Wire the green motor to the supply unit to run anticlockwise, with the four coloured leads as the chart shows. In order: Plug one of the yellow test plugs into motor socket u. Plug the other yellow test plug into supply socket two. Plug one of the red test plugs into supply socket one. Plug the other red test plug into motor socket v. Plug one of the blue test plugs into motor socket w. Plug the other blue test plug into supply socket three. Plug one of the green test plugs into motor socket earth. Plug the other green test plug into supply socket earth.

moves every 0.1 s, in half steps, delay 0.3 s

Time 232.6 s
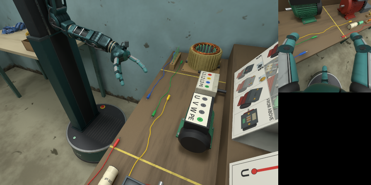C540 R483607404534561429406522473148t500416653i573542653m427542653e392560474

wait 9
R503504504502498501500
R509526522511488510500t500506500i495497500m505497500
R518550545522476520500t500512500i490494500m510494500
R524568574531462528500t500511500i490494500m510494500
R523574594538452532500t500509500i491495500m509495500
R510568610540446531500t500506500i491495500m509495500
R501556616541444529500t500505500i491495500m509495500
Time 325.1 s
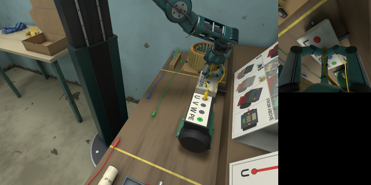C540 R590626423501600495508495400008t500488635i510506635m489507636e533537407

R497496501t500497499i502501499m498501499
R500484500t500496500i503502500m497502500
R502470501t500492501i509505501m494504500
R500450500i508504502
R498432499t500495501
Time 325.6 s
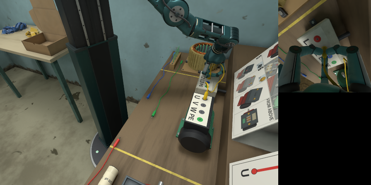C540 R589625423501600495508495400012t500486635i511507635m487508636e531539407

R489428495503496495500t500498501m498501501
R482436487504492488500
R470450479504488482500
R460460472506484478500
R445472462507476472500
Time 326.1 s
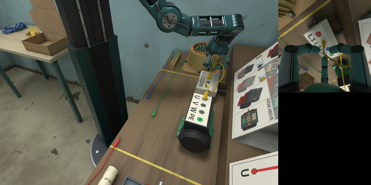C540 R589612423502600495509495400028t500477636i519511636m481511636e524545407

R431480450505470467500
R409492435500462464500
R392500425494458462500
R382510418487460458500
R382518418479466456500
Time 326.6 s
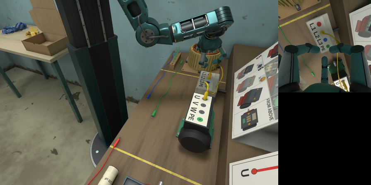C540 R578602415525597503525497403029t500477636i520511636m481511637e504556402

R385524421468470462500
R390526426461472470500
R391528426456468481500
R394532425451466491500
R396534426454460504500
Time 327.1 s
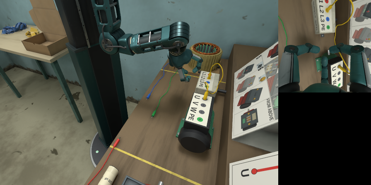C540 R551604395556583504549470418029t500477636i520511636m481511637e469563406

R397534425459458515500
R396536422470456525500
R394540421481460531500
R391542417485464531500
R389544418488468530500
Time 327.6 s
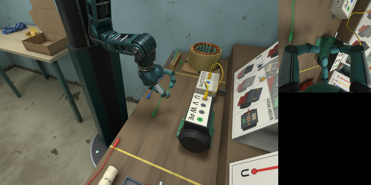C540 R524611375562578495568443454029t500477636i520511636m481511637e458560421

R389544418489468526500
R391546422494466526500
R398544425510466525500
R411542432524468523500
R428534442533476519500
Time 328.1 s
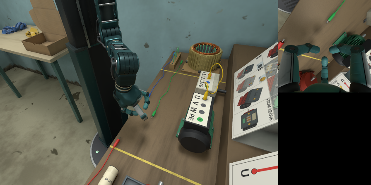C540 R496621355544590501589456487029t500477636i520511636m481511637e468562416

R442530456536482513500
R454524466534488508500
R462522472529492505500
R470518479522496504500
R478516485516496503500
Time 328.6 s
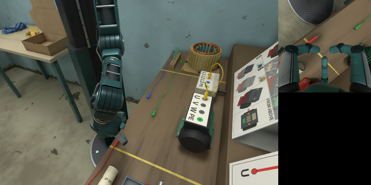C540 R475631340527592528596471503029t500477636i520511636m481511637e472561389

R487514491510498503500
R491512496506498501500
R494508499
hold
hold
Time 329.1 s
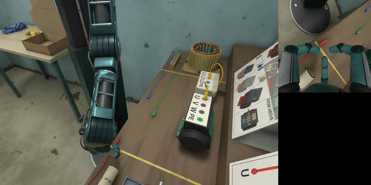C540 R468636335523585547596473502029t500477636i520511636m481511637e471555369

hold
R505518513496502503500
R507534526493504505500
R509544531
R510540525
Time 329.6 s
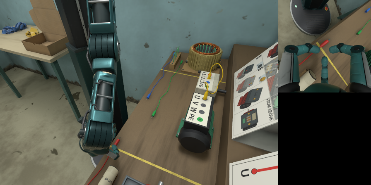C540 R467637335523585548596473502029t500477636i520511636m481511637e471554367

R509534518
R507524512t500504500i498499500m503498500
R504516504t500506500i496497500m505497500
R501510503
Rt500504500i496497500m504498500
